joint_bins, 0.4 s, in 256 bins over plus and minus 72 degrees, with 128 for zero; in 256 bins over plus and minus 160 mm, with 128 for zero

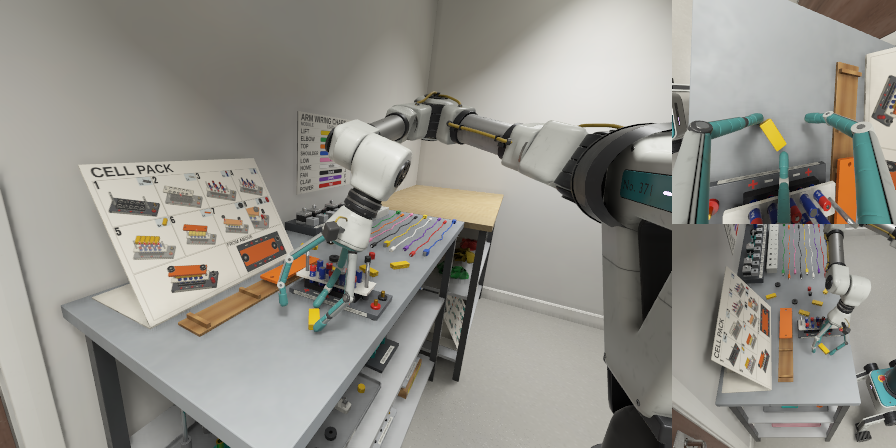R joints 117 41 -110 124 -102 63 -60, 495 -45 26, 37 18 -91, 79 -58 21, 72, tips 0 -42 200, 37 21 200, -37 21 200. Torso joints 260. Base. Camera 278 393 325, 35 -90 -27, -93 -37 5

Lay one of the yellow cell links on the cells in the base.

128 128 128 128 128 128 128 105 128 128 128 128 128 128 128 128 128 128 128 128 128
